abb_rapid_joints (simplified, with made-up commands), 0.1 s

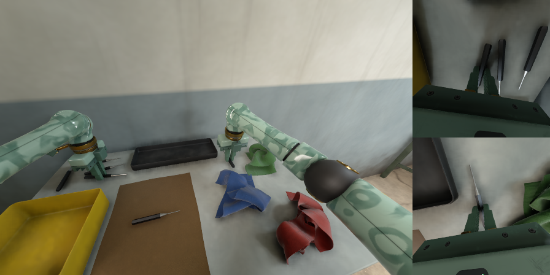R joints 93 9 -61 54 102 -120 -116, 685 -100 857, 11 3 -99, 26 -96 1, 12. L joints 89 54 -65 79 122 -125 -17, 591 394 855, -1 0 -100, 99 11 -1, 12. Torso joints 190. Base. Head 0 32. Camera 226 0 1244, 85 0 -52, 0 -100 0
T_ROB_R: MoveAbsJ [93.0,8.6,-61.3,53.9,101.5,-120.1,-115.9], v10, fine, tool0;
T_ROB_R: g_MoveTo 12.4;
T_ROB_L: MoveAbsJ [89.2,53.5,-64.6,79.3,122.0,-125.0,-17.2], v10, fine, tool0;
T_ROB_L: g_MoveTo 12.4;
Set_torso [189.7];
Set_base [0.0,0.0,0.0];
Set_head [0.0,31.6];

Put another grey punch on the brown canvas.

T_ROB_R: MoveAbsJ [93.4,9.0,-61.2,54.9,102.5,-121.2,-114.8], v40, fine, tool0;
T_ROB_R: g_MoveTo 8.8;
T_ROB_L: MoveAbsJ [89.9,53.6,-64.9,79.6,122.8,-125.7,-16.4], v30, fine, tool0;
T_ROB_L: g_MoveTo 8.7;
Set_head [-0.1,31.6];
